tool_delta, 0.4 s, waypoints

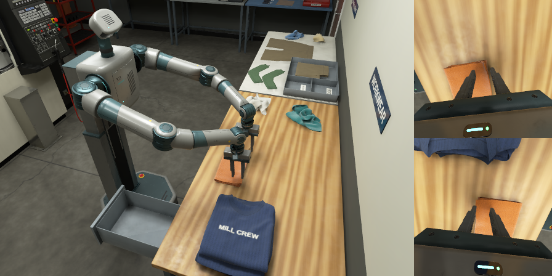R 142 1064 991, 7 100 -3, -94 7 33, 40. L 212 1064 1196, 6 100 -2, 94 -7 -33, 44. Base. Camera 1941, -1 63 77, 100 2 0

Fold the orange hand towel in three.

R497522516499500500500 L496479517499500499493 B500500500
